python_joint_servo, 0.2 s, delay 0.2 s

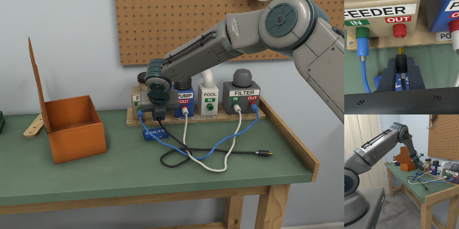R joints -40 55 27 73 -66 41 76, 531 567 878, 52 21 -83, 39 -92 1, 16. Torso joints 480. Camera -285 277 1333, 85 26 -46, 28 -96 -1
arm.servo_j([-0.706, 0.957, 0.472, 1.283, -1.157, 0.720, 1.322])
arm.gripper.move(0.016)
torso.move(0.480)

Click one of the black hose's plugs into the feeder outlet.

arm.servo_j([-0.698, 1.003, 0.487, 1.190, -1.129, 0.745, 1.247])
arm.gripper.move(0.000)
